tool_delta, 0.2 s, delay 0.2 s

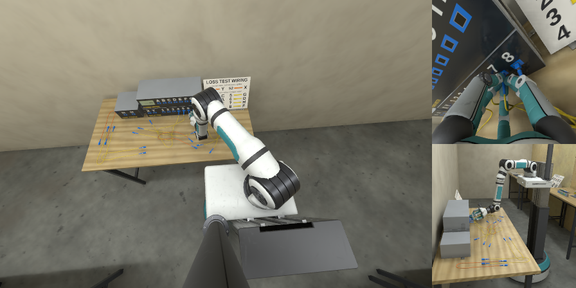R -163 898 672, -29 29 91, -10 94 -34, 11, tips 0 -10 147, 7 3 145, 10 15 148, -7 10 146, -10 -1 148. Base. Camera 950, 0 91 41, 100 0 0

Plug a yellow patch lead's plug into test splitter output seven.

R499496508501500500489t500509495i494496498m497494500r504495499l509499496
